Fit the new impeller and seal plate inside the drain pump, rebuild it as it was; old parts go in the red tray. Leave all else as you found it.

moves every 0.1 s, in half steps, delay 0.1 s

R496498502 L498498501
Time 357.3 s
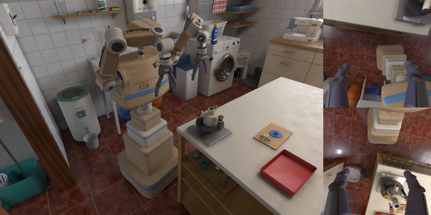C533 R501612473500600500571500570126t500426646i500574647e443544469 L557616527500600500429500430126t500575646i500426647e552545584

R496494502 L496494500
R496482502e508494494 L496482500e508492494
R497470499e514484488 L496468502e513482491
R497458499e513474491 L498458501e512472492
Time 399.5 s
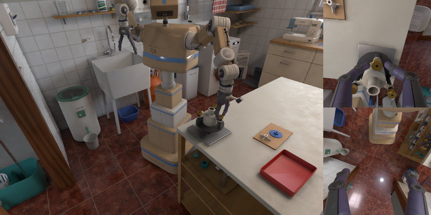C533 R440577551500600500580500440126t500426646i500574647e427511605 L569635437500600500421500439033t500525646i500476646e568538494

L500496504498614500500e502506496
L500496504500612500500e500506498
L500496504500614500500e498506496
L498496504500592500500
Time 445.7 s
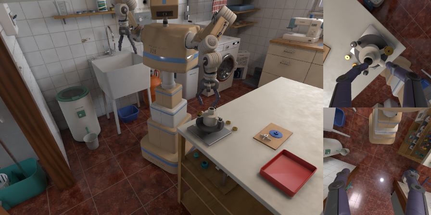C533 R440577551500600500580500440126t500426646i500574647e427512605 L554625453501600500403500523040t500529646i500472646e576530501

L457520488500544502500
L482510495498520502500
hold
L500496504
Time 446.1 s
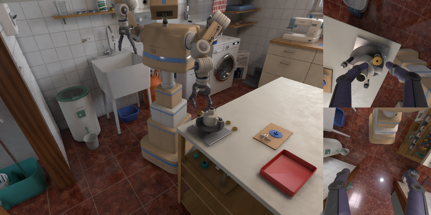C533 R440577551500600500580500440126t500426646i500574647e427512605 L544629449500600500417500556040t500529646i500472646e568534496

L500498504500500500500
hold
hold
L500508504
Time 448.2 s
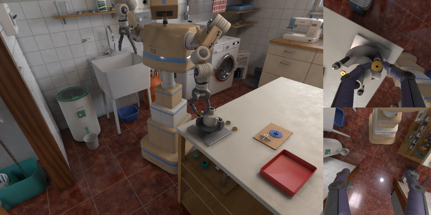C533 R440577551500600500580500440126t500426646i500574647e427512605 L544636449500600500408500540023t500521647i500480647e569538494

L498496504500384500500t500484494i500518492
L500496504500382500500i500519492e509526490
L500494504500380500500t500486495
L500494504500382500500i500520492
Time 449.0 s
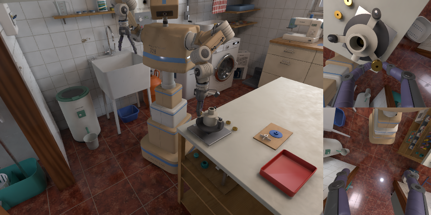C533 R440577551500600500580500440126t500426646i500574647e427511605 L544636449500600500472500404021t500519646i500481646e574545492

L498494504500380500500e492504496
L498494504500382500500
L498494504500382500500e492500498
L498494502500380500500
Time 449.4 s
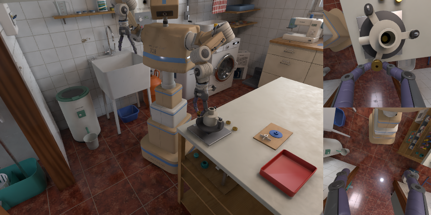C533 R440577551500600500580500440126t500426646i500574647e427511605 L544636449500600500556500417021t500519646i500481646e575547491

L498494502500380500500e492500498
L498494502500382500500e490498499
L498494502500382500500
L500494502500380502500e496502498
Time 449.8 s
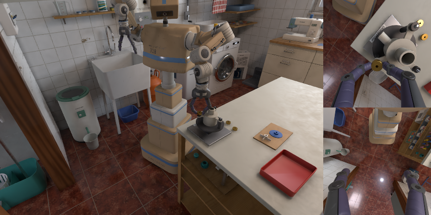C533 R440577551500600500580500440126t500426646i500574647e427512605 L544636449500600500598500480021t500519646i500481646e574547491

L500494502500382502500
L500494502500380500500e494496500
L500496502498382500500
L500494502498382500500e494504496
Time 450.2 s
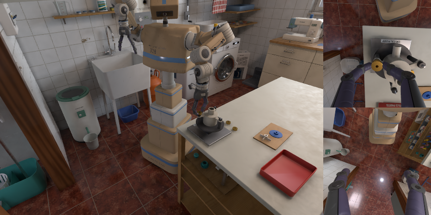C533 R440577551500600500580500440126t500426646i500574647e427512605 L544636449500600501571500570021t500519646i500481646e574547491

L500494502500404500500
L500496502500430500500
L500496502500462500500
hold
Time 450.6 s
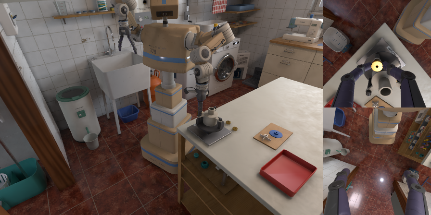C533 R440577551500600500580500440126t500426646i500574647e427512605 L544636449500600500509500600021t500519646i500481646e575548491

hold
Lt500489496i500514495
L500494502498506500500t500496499i500505499
L500494502498524500500t500501500i500499500
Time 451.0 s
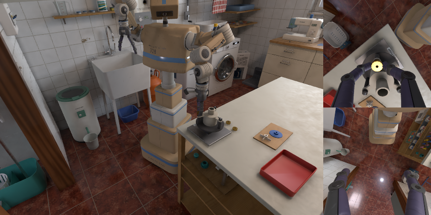C533 R440577551500600500580500440126t500426646i500574647e427512605 L544636449500600501503499600021t500519646i500481646e575548491

L500496502500548500500t500503500i500497500
L500496504500580500500t500504500i500495500
L500496504500604500500t500505499i500494500
L500496504498614500500i500497500
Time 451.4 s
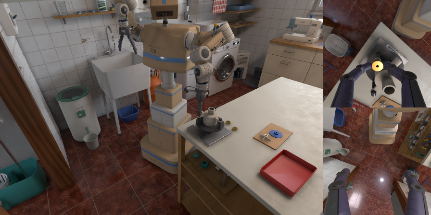C533 R440577551500600500580500440126t500426646i500574647e427512605 L544636449500600500536500593027t500523647i500479646e574547491

L500496504500614500500t500501500
L500496504500614500500
L500498504500614500500
L500496504498614500500
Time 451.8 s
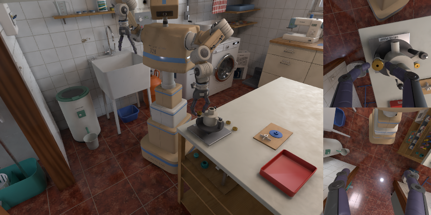C533 R440577551500600500580500440126t500426646i500574647e427512605 L544636449500600500594500535033t500526646i500476647e572543493

L500496504498616500500
L500496504500616500500
L500496504500614500500
L500496504498614500500e486490503
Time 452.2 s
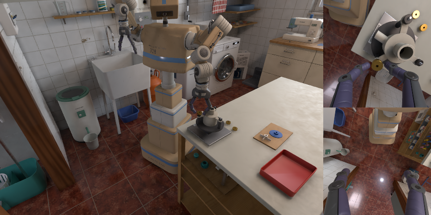C533 R440577551500600500580500440126t500426646i500574647e427512605 L544636449500600500588500453033t500525646i500476647e569539494

L500496504498612500500e494500498
L500496504500612500500e496506496
L500496502500616500500e494506496
L500498502498616500500e492502498
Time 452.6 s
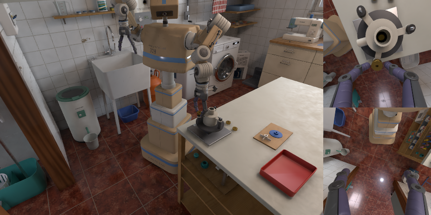C533 R440577551500600500580500440126t500426646i500574647e427512605 L544636449500600500524500403033t500525646i500476647e568537494

L500496504498616500500e494502498
L500496504500614500500e498506496
L500496504500616500500e496504496
L500498504498616500500e494502498
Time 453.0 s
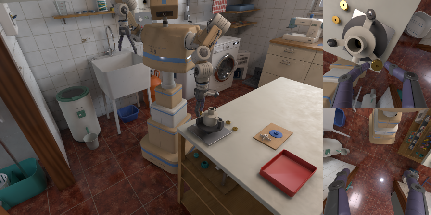C533 R440577551500600500580500440126t500426646i500574647e427512605 L544636449500600500452500412033t500525646i500476647e568537494

L498496504498616500500e496502498
L498496504500616500500e494504498
L500496502500614500500e494504496
L500496502500614500500e496504498
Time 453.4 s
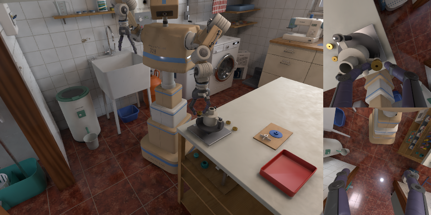C533 R440577551500600500580500440126t500426646i500574647e427512605 L544636449500600500401500489033t500525646i500476647e568537494

L500496504498610500500
L500498504498590500500
L500496504500564500500
L500494502500536500500
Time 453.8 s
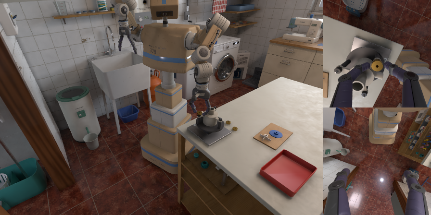C533 R440577551500600500580500440126t500426646i500574647e427512605 L544636449500600500421500561033t500525646i500476647e567536495

hold
L500496504
hold
L500496504500500500500t500494500i500505500
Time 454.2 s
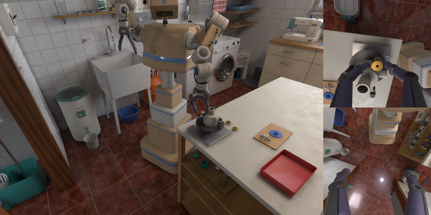C533 R440577551500600500580500440126t500426646i500574647e427512605 L544636449500600500432500573033t500525646i500476647e566535495

hold
Lt500494500i500505500
Lt500499500i500505500
L500498502500496500500t500498499i500501500
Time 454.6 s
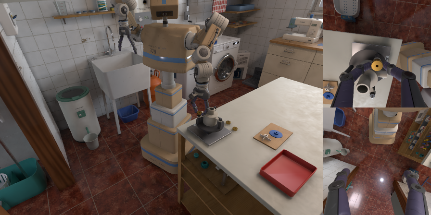C533 R440577551500600500580500440126t500426646i500574647e427512605 L544636449500600500432500573024t500520647i500480647e566535495

L500498502500476500500t500493497i500508497
L498496504500452500500t500487495i500515494
L498496504500422500500t500485494i500519492
L500496504500398500500t500486495
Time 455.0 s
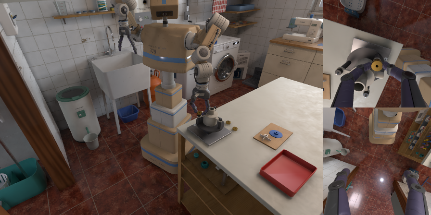C533 R440577551500600500580500440126t500426646i500574647e427512605 L544636449500600500416500554021t500519646i500481646e567536495

L500496504500386500500e513524489
L500496504500386498500
L500496504500388500500
L500496504500386500500
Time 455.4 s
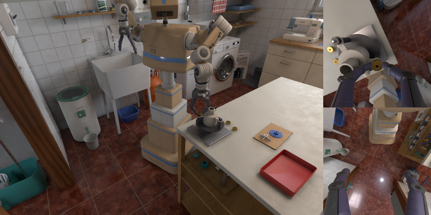C533 R440577551500600500580500440126t500426646i500574647e427512605 L544636449500600500403500475021t500519646i500481646e570540494

L500494504500386500500
L500496504500386498500
L498496504500386500500e503524490
L498494504500386500500
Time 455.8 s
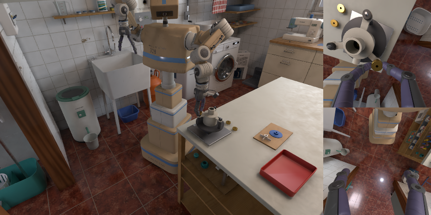C533 R440577551500600500580500440126t500426646i500574647e427512605 L544636449500600500455500411021t500519646i500481646e573543493

L500496504500384500500
L500496504500386500500
L498494504500384500500e494504498
L498496504500388500500
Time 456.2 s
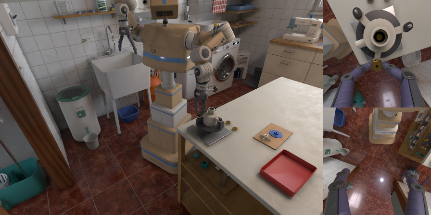C533 R440577551500600500580500440126t500426646i500574647e427511605 L544636449500600500537500407021t500519646i500481646e575547491

L498494504500384500500e490498499
L500494504500384500500
L498496504500386500500e492498498
L498496504500384500500
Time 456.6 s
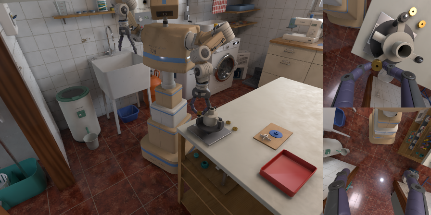C533 R440577551500600500580500440126t500426646i500574647e427512605 L544636449500600500594500466021t500519646i500481646e574547491

L500494502500386500500e492502498
L500496502500386500500e494498500
L498494504500386500500
L498494504500384500500e496502498
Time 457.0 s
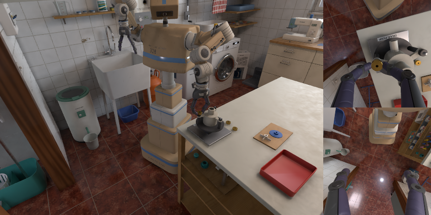C533 R440577551500600500580500440126t500426646i500574647e427512605 L544636449500600500593500538021t500519646i500481646e574546492

L500496502500384500500
L500494502498388500500e496498500
L500496504498406500500
L500496504500434500500
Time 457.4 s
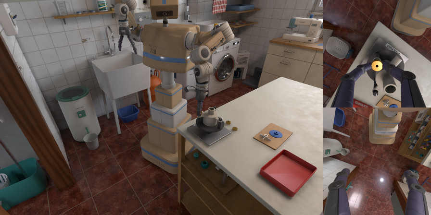C533 R440577551500600500580500440126t500426646i500574647e427512605 L544636449500600500526500597021t500519646i500481646e574546491

L500496502500464500500
L500496502500488500500
hold
hold
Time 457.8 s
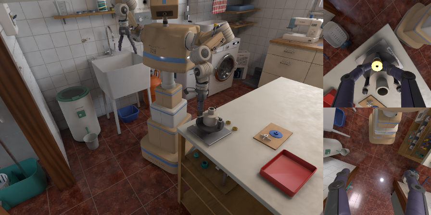C533 R440577551500600500580500440126t500426646i500574647e427512605 L544636449500600501503499600021t500519646i500482646e574547491

Lt500493498i500509497
L500496504498504500500t500499500i500501500
L500496504498524500500t500502500i500498500
L500496504500550500500t500504500i500496500
L498496504500578500500t500504500i500496500
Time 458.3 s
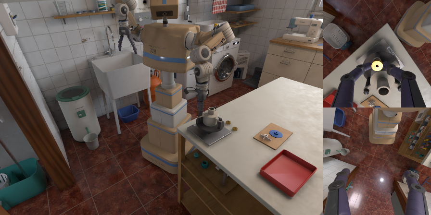C533 R440577551500600500580500440126t500426646i500574647e427512605 L544636449500600500506500600023t500520646i500481646e575547491

L498496504500602500500
L500496504500614500500t500502500
L500496502500616500500i500499500
L500496504500614500500i500499500
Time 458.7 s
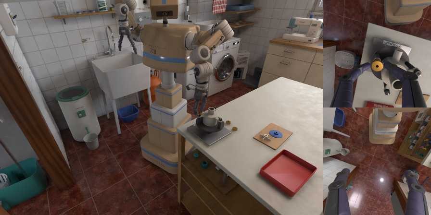C533 R440577551500600500580500440126t500426646i500574647e427512605 L544636449500600500563500578031t500524646i500477646e573544492

L500496504500612500500
L500496504500612500500
L500496504500616500500
L500496504500614500500
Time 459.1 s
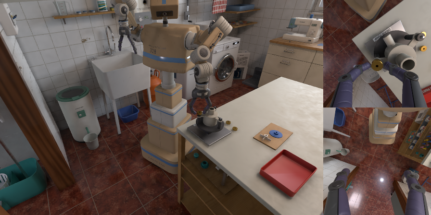C533 R440577551500600500580500440126t500426646i500574647e427512605 L544636449500600500600500493032t500525646i500476646e570540493

L500496504498616500500e486492503
L500496504498614500500e492498500
L500496504500614500500e494502498
L500496502500612500500e496506496
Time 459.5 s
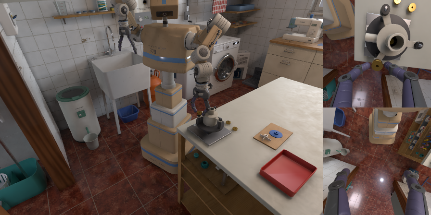C533 R440577551500600500580500440126t500426646i500574647e427512605 L544636449500600500569500428032t500525646i500476646e568537495

L500496502500616500500e498506496
L500496504500614500500
L498496504500614500500e494502498
L498496504500614500500e498508496
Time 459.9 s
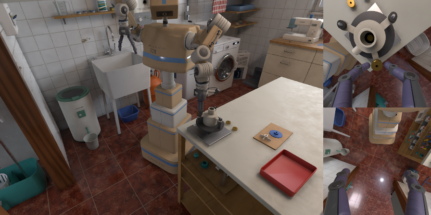C533 R440577551500600500580500440126t500426646i500574647e427512605 L544636449500600500481500402032t500525646i500476646e568537495

L500498504500614500500
L500498504498614500500e496502498
L500496504498612500500e502506496
L500496504500614500500e500508496
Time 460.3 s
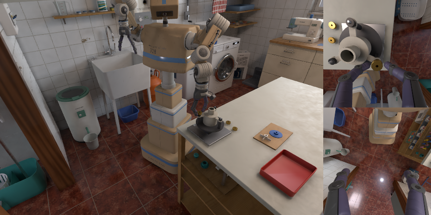C533 R440577551500600500580500440126t500426646i500574647e427512605 L544636449500600500414500448032t500525646i500476646e568537495

L500496502500614500500
L500496502500616500500e492502498
L500496504500610500500
L500498504500590500500
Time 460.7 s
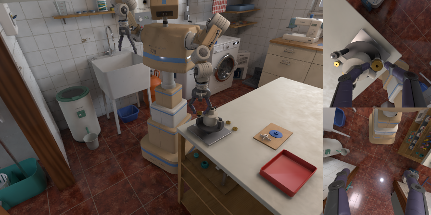C533 R440577551500600500580500440126t500426646i500574647e427512605 L544636449500600500402500520032t500525646i500476646e568537495

L500496504500564500500
L498494504500536500500
hold
L500496502500502500500
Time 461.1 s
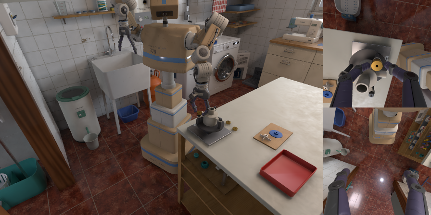C533 R440577551500600500580500440126t500426646i500574647e427512605 L544636449500600500431500572032t500525646i500476646e566535495

hold
hold
Lt500494500i500505500
hold
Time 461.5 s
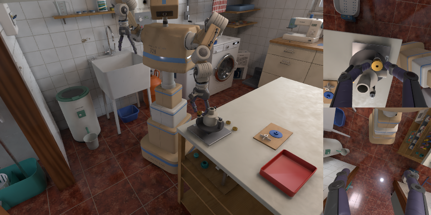C533 R440577551500600500580500440126t500426646i500574647e427512605 L544636449500600500432500573032t500525646i500476646e565535495

Lt500494500
L500496504500496500500t500499499i500505500
L500496504498476500500t500496499i500503499
L500498502498452500500t500491497i500511496
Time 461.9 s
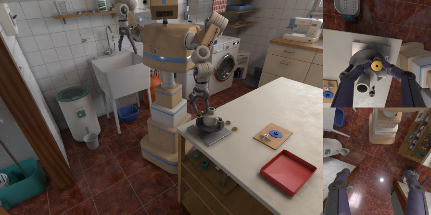C533 R440577551500600500580500440126t500426646i500574647e427512605 L544636449500600500429500571024t500520646i500480647e566535495

L500498504500422500500t500486495i500517493
L500496504500398500500t500486495i500519493
L500496504500388500500t500486495i500519493e515524489
L500496504500386500500
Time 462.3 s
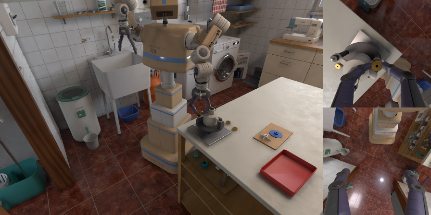C533 R440577551500600500580500440126t500426646i500574647e427512605 L544636449500600500404500527021t500519646i500481646e568537495

L500496504500386500500
L500496504500386500500
L500496504500386500500
L500496504500388500500
